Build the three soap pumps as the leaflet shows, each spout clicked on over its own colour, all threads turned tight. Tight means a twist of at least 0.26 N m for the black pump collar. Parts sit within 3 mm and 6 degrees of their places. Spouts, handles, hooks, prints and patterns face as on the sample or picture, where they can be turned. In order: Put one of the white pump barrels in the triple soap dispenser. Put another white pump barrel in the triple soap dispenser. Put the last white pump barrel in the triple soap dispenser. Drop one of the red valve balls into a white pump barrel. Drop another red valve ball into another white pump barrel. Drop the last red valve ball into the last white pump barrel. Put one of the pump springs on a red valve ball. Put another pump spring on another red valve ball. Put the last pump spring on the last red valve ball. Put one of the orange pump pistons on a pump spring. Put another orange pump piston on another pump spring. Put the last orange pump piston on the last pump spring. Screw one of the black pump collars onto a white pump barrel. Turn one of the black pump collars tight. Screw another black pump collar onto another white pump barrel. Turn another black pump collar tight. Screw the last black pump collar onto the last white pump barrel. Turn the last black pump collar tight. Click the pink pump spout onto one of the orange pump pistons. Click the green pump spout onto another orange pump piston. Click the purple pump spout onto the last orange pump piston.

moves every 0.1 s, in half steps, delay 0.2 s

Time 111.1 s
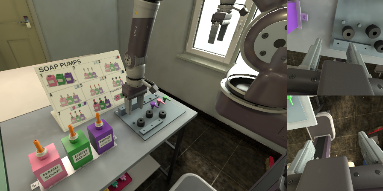C534 R594543442501600500573500568094e616437396 L495605372499600499574501567054e511480354

L519552512
L509528502
hold
hold
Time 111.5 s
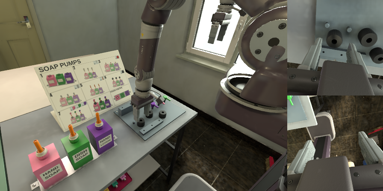C534 R594543442501600500573500568094e616437396 L502620377500600499574501567054e514494363

hold
L497518497
L496536496
L498534496
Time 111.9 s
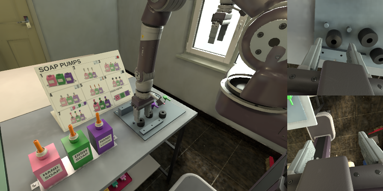C534 R594543442501600500573500568094e616437396 L502621377499600500574501567054e514495363

L500524497
L501512499
hold
hold
